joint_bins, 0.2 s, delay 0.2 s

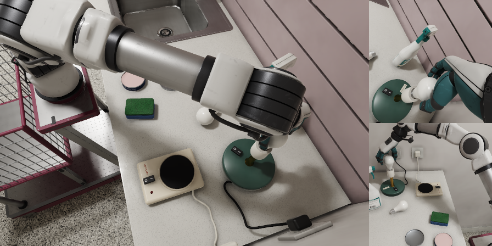R joints 73 44 35 55 9 63 -79, 754 -673 220, 7 -22 -97, 94 35 -1, 65, tips 15 7 124, 24 87 126, 6 87 126, -10 40 66. Camera 470 -779 657, 22 42 -88, 91 -41 3

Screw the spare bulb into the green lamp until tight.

128 129 128 126 128 130 126 144 128 127 128 128 127 128 128 126 128 128 128 128
